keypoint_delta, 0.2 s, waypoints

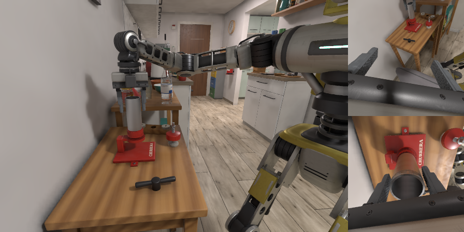R -143 159 541, 0 100 0, 96 0 28, 63. L 257 -17 69, -65 45 62, 76 40 51, 110. Base. Camera 1100, 0 33 94, 100 0 0

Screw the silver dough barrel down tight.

R500500501523501463479501536 L500500500 B500500500
